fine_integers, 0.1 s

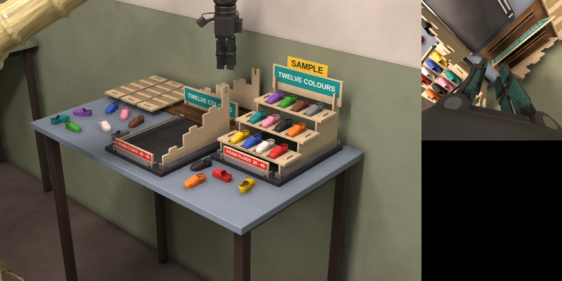R 884 -300 225, 2 0 -100, 78 62 2, 26. Base. Camera -283 -1617 793, 58 69 -43, 76 -65 -2
88428,-30010,22499,13595,28145,159,2579,0,0,0

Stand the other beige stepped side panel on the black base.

91106,-28399,21555,15841,26822,255,2580,-6,1,1
